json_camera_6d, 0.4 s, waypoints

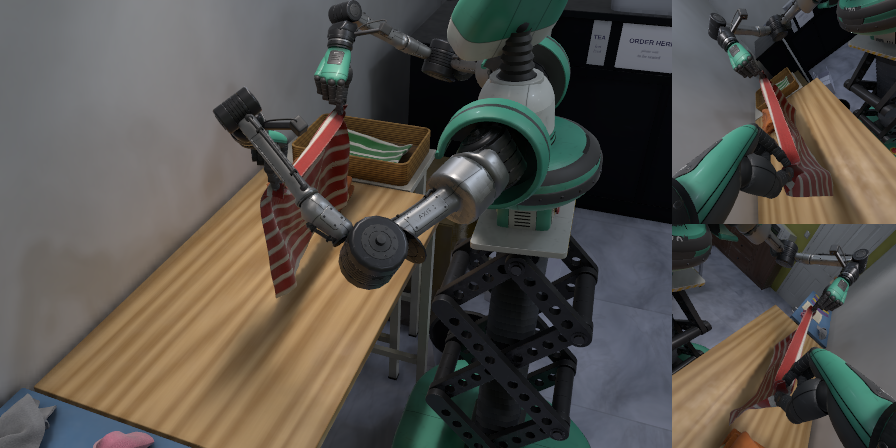R 11 -272 1591, 3 84 54, -28 53 -80, 0, tips 16 40 122, 17 55 123, 7 45 63, -10 43 56, -22 42 51. L -115 -80 1307, 2 84 55, -28 53 -80, 0, tips 16 -41 123, 17 -55 124, 6 -45 63, -10 -43 56, -22 -42 51. Base. Camera 978, -3 -84 -55
{"right": {"position": [0.011, -0.272, 1.591], "rotation": [0.960, 0.132, -0.247, -0.279, 0.529, -0.802], "gripper": 0.000, "thumb": [0.016, 0.040, 0.122], "index": [0.017, 0.055, 0.123], "middle": [0.007, 0.045, 0.063], "ring": [-0.010, 0.043, 0.056], "little": [-0.022, 0.042, 0.051]}, "left": {"position": [-0.115, -0.080, 1.307], "rotation": [0.959, 0.136, -0.250, -0.284, 0.533, -0.797], "gripper": 0.000, "thumb": [0.016, -0.041, 0.123], "index": [0.017, -0.055, 0.124], "middle": [0.006, -0.045, 0.063], "ring": [-0.010, -0.043, 0.056], "little": [-0.022, -0.042, 0.051]}, "base": [0.000, 0.000, 0.000]}

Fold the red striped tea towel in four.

{"right": {"position": [0.037, -0.247, 1.562], "rotation": [0.953, 0.145, -0.266, -0.302, 0.527, -0.795], "gripper": 0.000, "thumb": [0.020, 0.069, 0.108], "index": [0.022, 0.027, 0.108], "middle": [0.007, 0.045, 0.063], "ring": [-0.010, 0.043, 0.055], "little": [-0.021, 0.042, 0.051]}, "left": {"position": [-0.090, -0.057, 1.279], "rotation": [0.961, 0.131, -0.243, -0.275, 0.534, -0.799], "gripper": 0.000, "thumb": [0.020, -0.071, 0.107], "index": [0.022, -0.025, 0.107], "middle": [0.006, -0.045, 0.063], "ring": [-0.011, -0.042, 0.056], "little": [-0.021, -0.041, 0.051]}, "base": [0.000, 0.000, 0.000]}
